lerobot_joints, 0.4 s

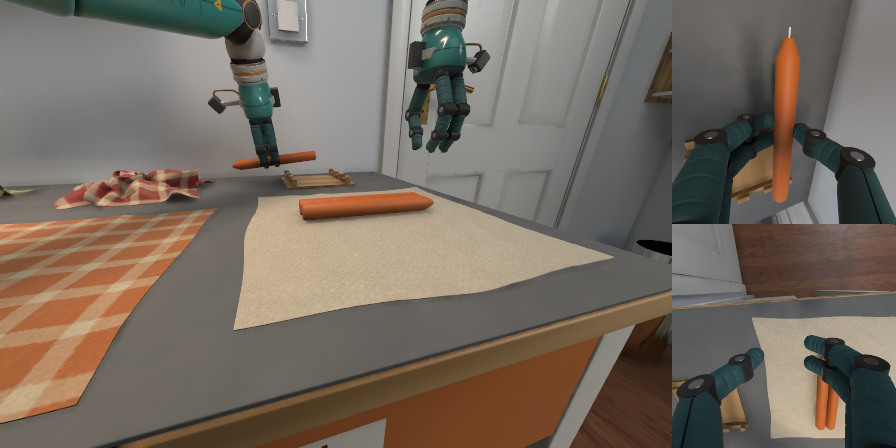R joints 110 73 -63 93 96 -99 -136, 560 -256 268, 1 0 -100, -100 -5 -1, 40, tips 0 -29 145, 12 28 146, -12 28 146. L joints 118 28 -63 47 -109 77 45, 741 7 232, 37 -11 -92, 93 4 37, 16, tips 0 17 145, 12 -16 146, -12 -16 146. Torso joints 336. Base. Head -12 20. Camera 180 -20 275, 92 -20 -34, -21 -98 0
{"right_j1.pos": 110.3, "right_j2.pos": 72.8, "right_j3.pos": -62.5, "right_j4.pos": 92.9, "right_j5.pos": 96.4, "right_j6.pos": -99.1, "right_j7.pos": -136.2, "right_grip.pos": 32, "right_thumb_x.pos": 0.0, "right_thumb_y.pos": -29.0, "right_thumb_z.pos": 145.2, "right_index_x.pos": 11.5, "right_index_y.pos": 28.3, "right_index_z.pos": 146.4, "right_middle_x.pos": -11.5, "right_middle_y.pos": 28.0, "right_middle_z.pos": 146.3, "left_j1.pos": 117.6, "left_j2.pos": 27.5, "left_j3.pos": -62.9, "left_j4.pos": 46.6, "left_j5.pos": -109.3, "left_j6.pos": 77.4, "left_j7.pos": 45.0, "left_grip.pos": 13, "left_thumb_x.pos": 0.0, "left_thumb_y.pos": 16.5, "left_thumb_z.pos": 145.3, "left_index_x.pos": 11.5, "left_index_y.pos": -16.3, "left_index_z.pos": 146.3, "left_middle_x.pos": -11.5, "left_middle_y.pos": -16.3, "left_middle_z.pos": 146.3, "t1.pos": 336.0, "forward.pos": 0.0, "left.pos": 0.0, "turn_left.pos": 0.0, "pan.pos": -12.1, "tilt.pos": 20.1}

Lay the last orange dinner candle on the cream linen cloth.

{"right_j1.pos": 110.3, "right_j2.pos": 72.8, "right_j3.pos": -62.5, "right_j4.pos": 92.9, "right_j5.pos": 96.4, "right_j6.pos": -99.1, "right_j7.pos": -136.2, "right_grip.pos": 32, "right_thumb_x.pos": 0.0, "right_thumb_y.pos": -28.9, "right_thumb_z.pos": 145.3, "right_index_x.pos": 11.5, "right_index_y.pos": 27.9, "right_index_z.pos": 146.4, "right_middle_x.pos": -11.5, "right_middle_y.pos": 27.7, "right_middle_z.pos": 146.4, "left_j1.pos": 119.7, "left_j2.pos": 27.8, "left_j3.pos": -63.6, "left_j4.pos": 51.2, "left_j5.pos": -108.4, "left_j6.pos": 84.1, "left_j7.pos": 49.5, "left_grip.pos": 1, "left_thumb_x.pos": 0.0, "left_thumb_y.pos": 5.7, "left_thumb_z.pos": 141.2, "left_index_x.pos": 11.5, "left_index_y.pos": -9.1, "left_index_z.pos": 144.2, "left_middle_x.pos": -11.5, "left_middle_y.pos": -9.1, "left_middle_z.pos": 144.2, "t1.pos": 336.0, "forward.pos": 0.0, "left.pos": 0.0, "turn_left.pos": 0.0, "pan.pos": -12.0, "tilt.pos": 20.1}
